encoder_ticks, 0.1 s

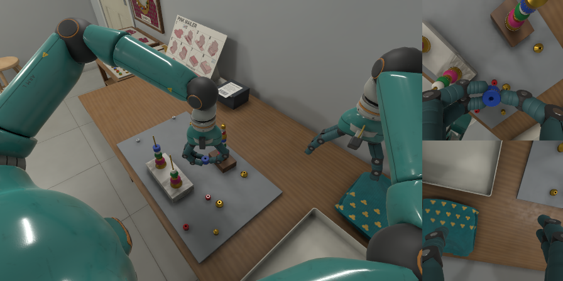R joints 117 71 -66 68 97 -107 -65, 595 -343 224, 0 1 -100, 0 100 1, 126, tips 0 -75 146, 12 74 147, -12 74 147. L joints 145 37 -102 95 -60 72 19, 453 -38 141, 1 0 -100, 50 -87 0, 14, tips 0 17 129, 12 -14 131, -12 -14 130. Torso joints 385. Base. Camera 135 -301 642, 56 43 -71, 59 -80 -2
3380,2861,1293,2818,3153,826,1308,126,0,-75,146,12,74,147,-12,74,147,3694,2474,892,3132,1361,2866,2259,14,0,17,129,12,-14,131,-12,-14,130,385,0,0,2048

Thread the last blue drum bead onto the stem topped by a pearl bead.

3378,2861,1293,2819,3153,827,1308,126,0,-75,146,12,74,147,-12,74,147,3748,2585,902,3255,1394,2891,2275,10,0,15,128,12,-12,130,-12,-12,130,386,0,0,2048
